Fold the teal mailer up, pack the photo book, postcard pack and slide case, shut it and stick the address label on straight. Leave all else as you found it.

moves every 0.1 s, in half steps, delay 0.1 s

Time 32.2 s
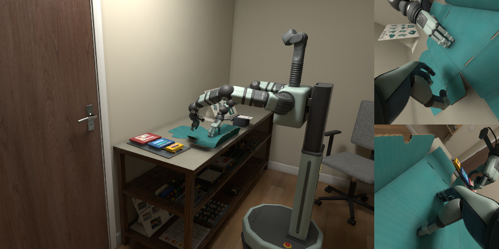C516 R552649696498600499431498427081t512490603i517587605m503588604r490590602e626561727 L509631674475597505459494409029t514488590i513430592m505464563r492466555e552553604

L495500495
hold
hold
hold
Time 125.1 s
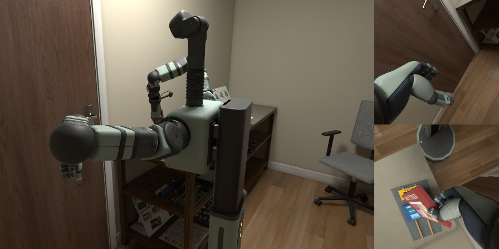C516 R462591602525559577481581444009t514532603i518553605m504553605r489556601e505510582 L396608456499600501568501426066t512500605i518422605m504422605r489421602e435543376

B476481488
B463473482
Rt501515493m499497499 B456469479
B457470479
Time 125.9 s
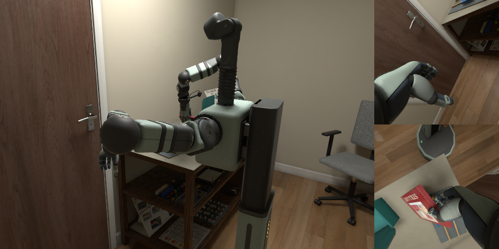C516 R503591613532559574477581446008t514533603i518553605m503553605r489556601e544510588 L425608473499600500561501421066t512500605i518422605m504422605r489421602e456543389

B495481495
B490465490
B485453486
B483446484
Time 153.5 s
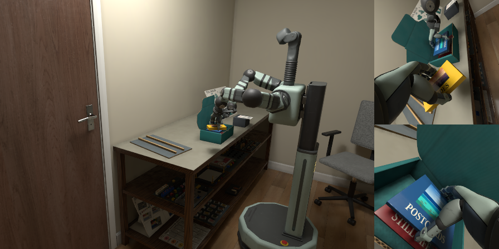C516 R554637693500600500413500549081t513482599i517596600m504596601r490595599e610539714 L543609623500600500518500402051t513493604i518430605m503429605r489429602e572547537

R504534499
R502522500
R502518500
R502510500
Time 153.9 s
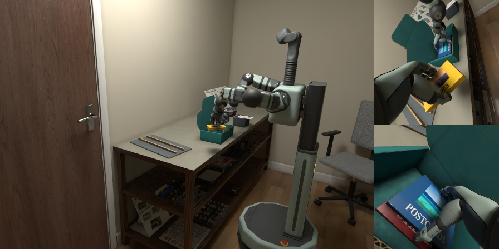C516 R554645692500600500413500549081t513482599i517596600m504596601r490595599e608546714 L543609623500600500518500402051t513493604i518430605m503429605r489429602e572547537

Rt499513504i500493503m500498500r500495502 Lr501503500
Rt500504502i500498501m500499500r500498501
Rt500499500i500500499m500501500r500501500
Ri500500499m500501500
Rt499500499i500501499m500501499r500501499
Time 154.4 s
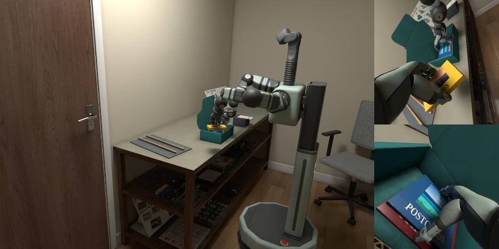C516 R554646692500600500413500549081t513480599i518597599m503597601r490596599e607547713 L543609623500600500518500402051t513493604i518430605m503429605r489429602e572547537

Rt499499499m500501499r500501499
Rt499498497i500503498m500503497r500503497
Rt500494495i500506496m500506496r500507495
Rt498495496i500505497
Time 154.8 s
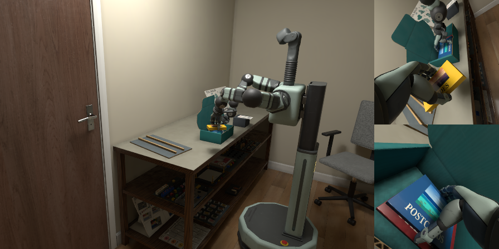C516 R554646692500600500413500549081t513480598i518598598m503598600r490597598e607547713 L543609623500600500518500402051t513493604i518430605m503429605r490429602e572547537

Rt500497498m500504498
R502494500
R502468500m500503499
R502438500m500504498
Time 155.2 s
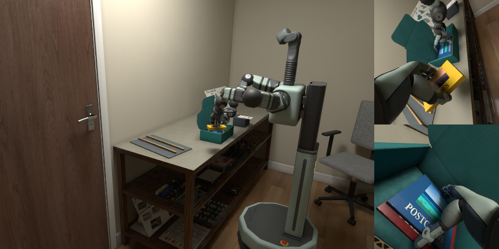C516 R554646692500600500413500549081t512474594i518603595m503602597r490604593e607547713 L543609623500600500518500402051t513493604i518430605m503429605r490429602e572547537

R504414501
R506404501t501501501i500499501m500501500r500499500
R516410510500496500500t501504502i500498501m500499501e538442521
R531424519500490500500t500509505i500495503m500496502r500496503e548450540
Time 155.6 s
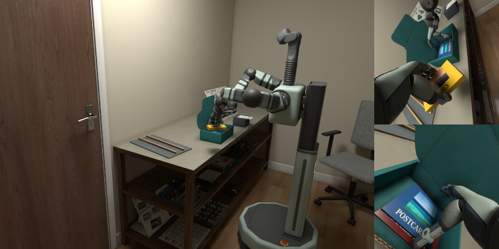C516 R554630692500600500413500549081t512475594i518603595m503604596r490604593e612535714 L543609623500600500518500402051t513493604i518430605m503429605r490429602e572547537

R557450539500480500500t500514506i500492503m500494502
R578472555500472500500t500498499i500500501m500499501r500501500 L505498507500498500500
R591484562500468500500t500497499i500499501m500497503r500499501 L509502535500488500500
R593486562500468500500t500498500i500498502m500496504r500496503 L514504567500476502500
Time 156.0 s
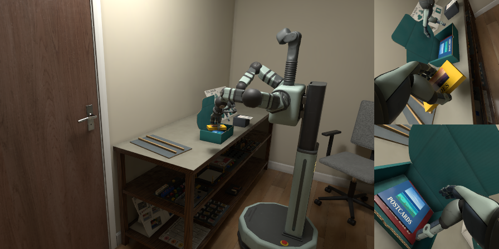C516 R564618700500600500407499537081t513485599i518597598m503600598r490601596e626526727 L543609623500600500518500402051t513493604i518430605m503429605r490429602e572546537

R592488564500468500500t500506504i500495503 L518508582500470502500
R592488564498468500500t500504502i500495503m500494503r500494504e649536585 L517508586500470500500
R593488562500468500500t500506503i500493504m500494503r500494503e662552572 L516508584500470500500
R593486562500468500500t500507503i500495503m500493503r500493503 L516508584502470500500
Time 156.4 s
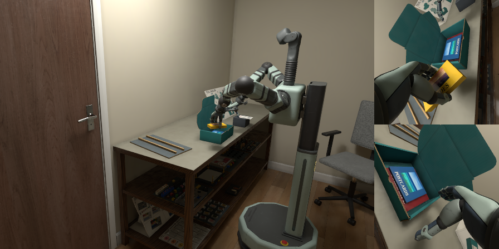C516 R581616712500600500402500518081t513483600i518596600m503596602r490598598e654529746 L545610636500600499534500406051t513493604i518430605m503429605r490429602e564533553

R593486562500466500500i500494503r500494502 L518508582502470500500
R591486562500466500500t500507502i500495502m500495501r500494502 L516508582500470500500
R591488562502468500500t500508502i500493502m500494501r500493501 L514508581500470500500
R589488561502468500500t500508501i500492501m500493500r500492500 L514508583502470500500
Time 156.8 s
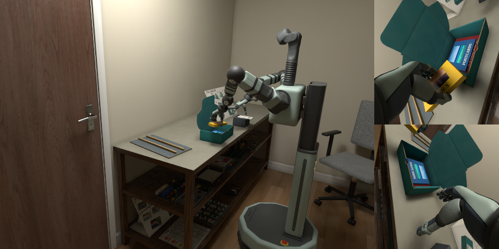C516 R602613727500600500400499491081t513491604i518588604m504589605r490589602e689545754 L549613657500600499556499417051t513493604i518430605m503429605r490429602e558524580

R589488561500468498500i500493500m500492500r500491500 L514508581500470500500e510494627
R586488556500470498500t500504500i500495500m500496500r500495500e553586473 L512508581500470500500
R556492535500482498500t500504500i500496500m500495500r500496500 L513508579502470500500
R524496514m500499500 L513508579502470502500
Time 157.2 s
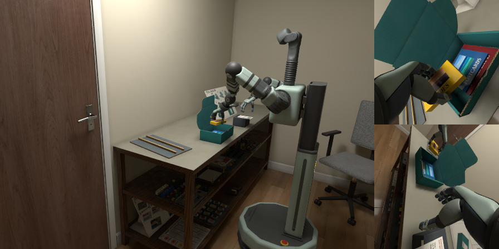C516 R620610740498600499405498468068t513499605i517579605m504580605r490579602e708569748 L551614675500600499573499431051t513493604i518430605m503429605r490429602e561521607

Rt500510501i500494501m500497500r500498500 L513508579500470502500
R500498498t500501500i500499500 L512508574500472500500
Rt500506500i500496500m500497500 L510502547500482500500
Rt500496499i500502499m500499500
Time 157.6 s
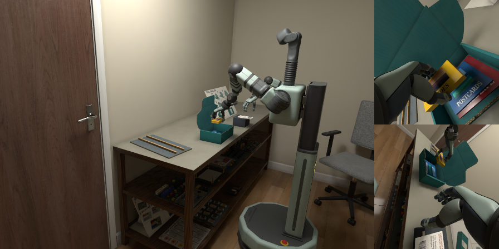C516 R623610742500600499406499466058t513506605i517574606m504577605r490577602e709570748 L554616692500600499586500449051t513493604i518430605m503429605r490429602e569525629

Ri500502500
hold
Rt500498500
L500500498
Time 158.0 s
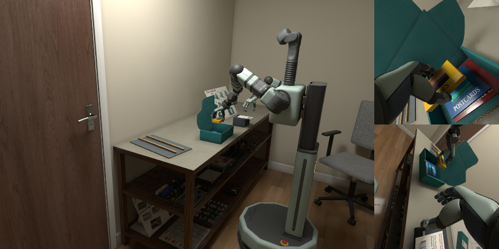C516 R623610742500600500406500466060t513503604i517576605m504576605r490577602e709570748 L554616694500600499587500451051t513493604i518430605m503429605r490429602e570525631

hold
hold
hold
R499498496 L501498494
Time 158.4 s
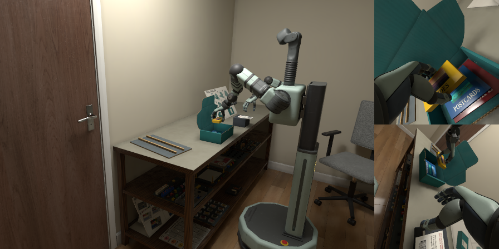C516 R623610742500600499406500466062t512502604i517577606m504576605r490577602e709570748 L554617694500600499587500451051t513493604i518430605m503429605r490429602e570525632

R499498496
hold
hold
L500536498
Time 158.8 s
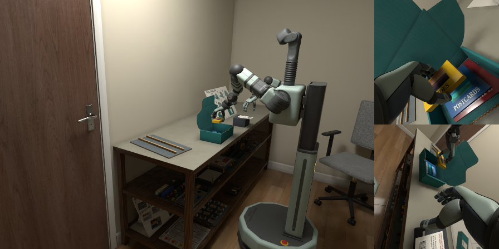C516 R623610742500600499406500466062t512502604i517577606m504576605r490577602e709570748 L554617694500600499587500451051t513493604i518430605m503429605r490429602e570525631

L500574498502502500500
L500592498
L501584496
L503560497
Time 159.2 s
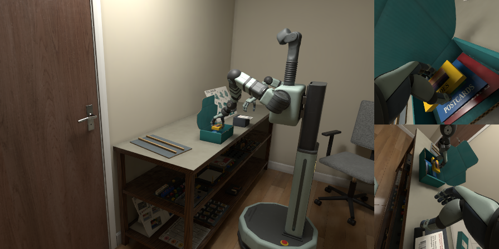C516 R623610742500600499406500466062t512502604i517577606m504576605r490577602e709570748 L554632694500600500587500450051t513493604i518430605m503429605r490429602e568533635

L503536497
L502522498
L501518496t501487499i500508499r500502500
L501512496t500496500i500503500m500501500r500501500
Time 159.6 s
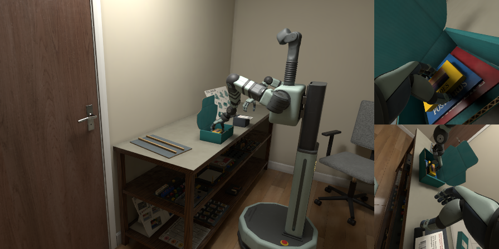C516 R623610742500600499406500466062t512502604i517577606m504576605r490577602e709570748 L554640694500600500587500450051t513493604i518430605m503429605r490429602e568540639

L501506496t500501500i500499500m500499500r500499500
hold
Li500498500m500498501r500498500
Lt500499500m500498501r500498500
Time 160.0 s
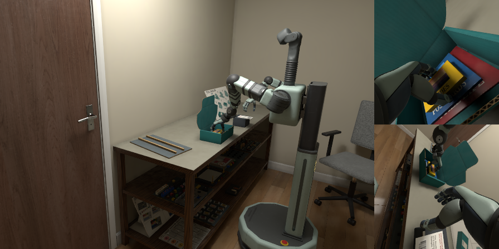C516 R623610742500600500406500466062t512502604i517577606m504576605r490577602e709570748 L554640694499600500587501450054t513496604i518430605m504429605r489429602e568541639

Lt500502500i500495500m500495501r500496500
Lt500506500i500490500m500490501r500493500
Lt500509500i500487500m500486501r500492500
Lt500506500i500488499m500485500
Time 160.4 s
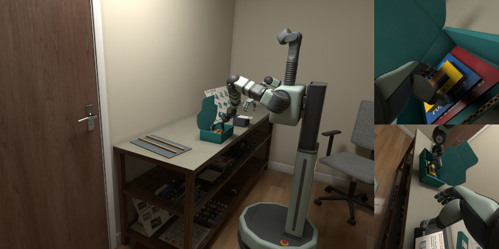C516 R623610742500600499406500466062t512502604i517577606m504576605r490577602e709570748 L554640694499600500587501450061t513499604i518423605m504428605r489423602e568541639

Lt500501500i500496500m500485500
Li500502500m499487500
L498500498
L500474498i500503500
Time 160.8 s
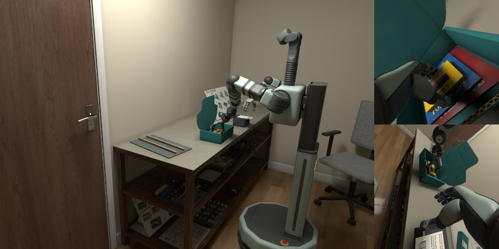C516 R623610742500600499406500466062t512502604i517577606m504576605r490577602e709570748 L554640694499600500587501450074t513503604i518417605m503416605r489419602e568541639

L498444498m500497500e499462479
L501418496m500505500e500448471
L500410492500502500500m500502500
L492418480500510500500m500505500
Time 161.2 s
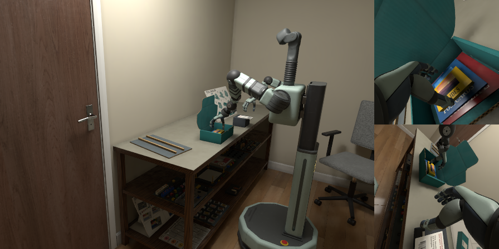C516 R623610742500600499406500466062t512502604i517577606m504576605r490577602e709570748 L554628694500600500587501450073t513502604i518419605m503413605r489419602e568534636

R497496497 L483432465502520498500t500499500i500501500m500506500r500501500
R475490492 L475446447505528497500
R452480487498500502500 L468456433505534497500t500496500i500503500m500501500
R440476484495500503500 L467460429504538499500t500490501i500506501m500501501r500501500
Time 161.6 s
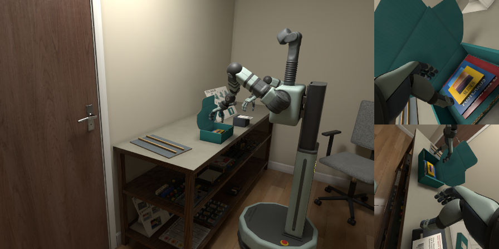C516 R620609741500600499406499466062t512502604i517577606m504576605r490577602e708567749 L550614686500600502578501437069t513501604i518420605m503419605r489420602e565523620

R440476484495498503500 L467460429506538499500t500499500i500501500m500502500r500501500
R442476485495498503500 L470460432507538497500r500501500
R441474487495500503500 L470462432507538497500i500498500m500501500r500502500e488518372
R441476487 L470462432506538499500t500502500m500502500e496524380
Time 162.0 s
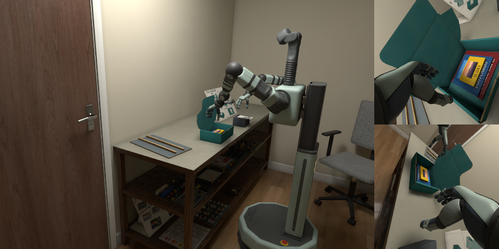C516 R606604738498600496406497465062t512502604i517577606m504576605r490577602e699554752 L543606672503600506557503418064t513498605i518422605m503421605r489421602e559521593

R441476487495500503500 L468462431504538499500t500499500i500501500
R441476487495500503500 L467462435504538499500t500496500i500503500
R443478487495500503500 L472466442506538499500t500499500i500501500m500501500r500501500
R451480489495500503500 L481476459506538501500t500498500i500501500m500502500
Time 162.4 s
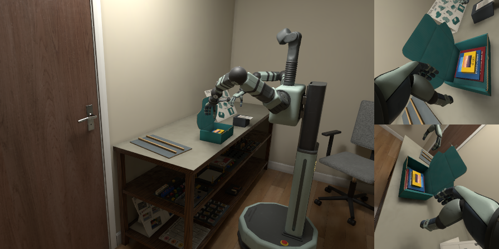C516 R593599735497600492406494465062t512502604i517577606m504576605r490577602e688543753 L537599658505599509533507406062t513497605i518424605m503422605r489422602e560525569

R463484492497498503500 L487486475503536503500t500501500m500501500
R475488494499492506500 L492490488504536509500
R480490496503484507500 L494490490504536511500
R483492494506474510500 L495490493505536513500
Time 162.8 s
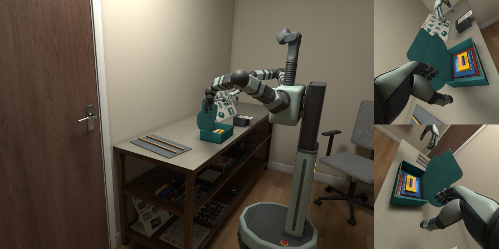C516 R585597734494599490408491462062t512502604i517577606m504576605r490577602e680539753 L534596653503599511506511401061t513497605i518424605m503423605r489423602e561528563

R483492494510468510500 L495492497505534513500
R485494495510466510500 L496494499505534513500
R483494494509466512500 L496494501505534513500
R483494494509466512500 L495494505505534513500
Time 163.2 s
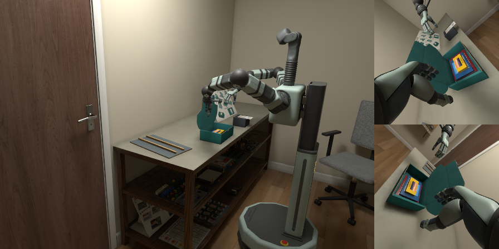C516 R581595733489599494420488441062t512502604i517577606m504576605r490577602e675537753 L532594652497599515479514403061t513498605i518424605m503423605r489423602e561528564

R485494495510466510500 L496494509505536513500
R485494495510466510500 L495494511503536513500
R485494495510466510500 L495494513505534513500
R484496496510466510500e466498496 L497496512505534513500
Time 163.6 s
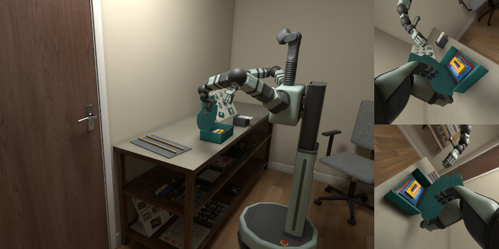C516 R577594732482598498439487422062t512502604i517577606m504576605r490577602e669534752 L531593655491598519453513413061t513498605i518424605m503423605r489423602e559527569

R484496496510466510500 L498498508505534513500
R489496495508466510500 L498498508505536513500
R491496496508466512500 L498498510505536513500
R493496496509466512500 L500498510505534513500
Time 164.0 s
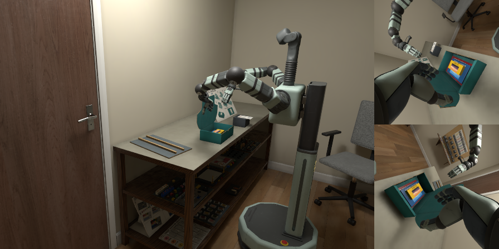C516 R574594731475597498461489408062t512502604i517577606m504576605r490577602e663533751 L530592657487596526431510428061t513498605i518424605m503423605r489423602e558526574

R493498496510468510500 L500496510505534513500
R493498496510466510500 L498496508505536513500
R491498496510466510500 L496498507505536513500
R490496498510466510500 L498498508505534513500
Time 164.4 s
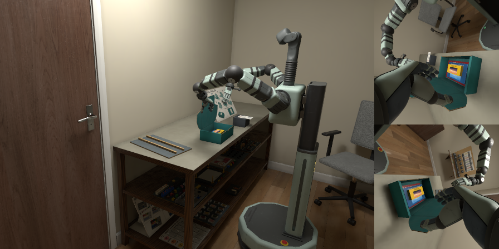C516 R572593731469595498483492402062t512502604i517577606m504576605r490577602e657531748 L529592660485594532416505446061t513498605i518424605m503423605r489423602e557525581

R490496498510466510500 L498498508505532513500
R493498496509466512500 L499498504502520509500
R493498496510468510500
R497496497507480506500
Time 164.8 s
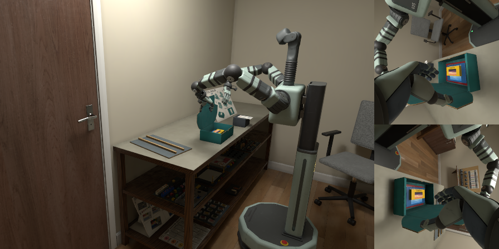C516 R569593731461592495512500401062t512502604i517577606m504576605r490577602e651528745 L528592662485591538406498466061t513498605i518424605m503423605r489423602e557524587

hold
R502498498
hold
hold
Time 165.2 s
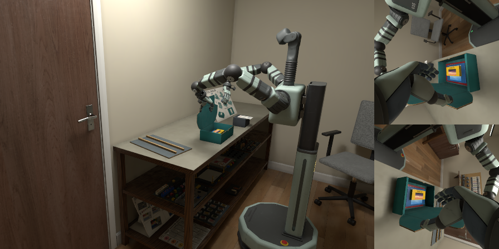C516 R568593730460592495518502402062t512502604i517577606m504576605r490577602e648527743 L528592661485591537406498465061t513498605i518424605m503423605r489423602e557524587

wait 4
L504498499
hold
hold
hold
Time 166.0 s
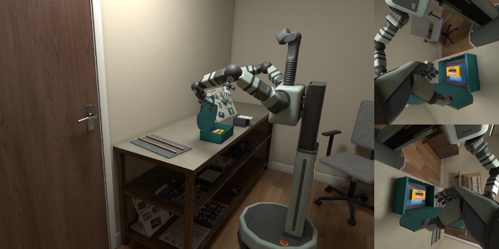C516 R568593730460592495518502402062t512502604i517577606m504576605r490577602e648527743 L528592662485591537406498465061t513498605i518424605m503423605r489423602e557524587

R461508499500500502500 L480506532502500500500
R424520499 L459516563
R427542498500504500500 L462538559502496500500
R458554497500510502500 L480554534504490501500
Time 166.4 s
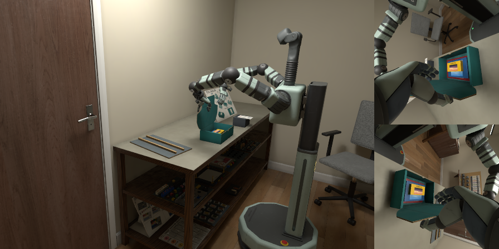C516 R558596730459591494518502402062t512502605i517577606m504576605r490577602e641530741 L523594670484591538406499465061t513498605i518424605m503423605r489423602e555528594

R487550493501516504500 L501550513503484503500
R504538491501522504500 L514538501503480503500e491518486
R511524486499528504500 L519524498503472503500
R510514482500534502500e532514524 L518516500502464500500
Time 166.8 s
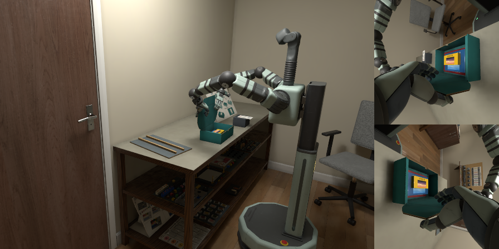C516 R555606729457590500505502400062t512502604i517577606m504576605r490577602e638536743 L522604673479590538411499453062t512498605i518424605m503423605r489423602e552533596

R506506481500538502500 L520506502502460500500
R506504481498540502500 L520502502502462500500
R505502479498540502500t501502500r498499500 L522500503502462500500t501498500
R503502476500540502500 L525500508502460500500t501497500
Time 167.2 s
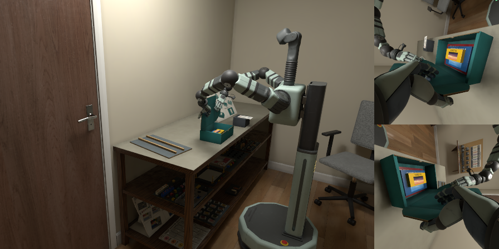C516 R557607726458590511477501403064t511500604i517577606m504576605r491577602e646537747 L525605673469590531428499431064t512500604i518424605m503423605r490423602e553531588

R500502471500540502500t502504501 L526502510502460500500
R497500467500538502500t502504501r497501500 L527500514502462500500t502496501
R491500457500532502500 L534500524502468500500
R487502450500522502500t502505501r497502501 L537500535502480500500t502496501e500498527
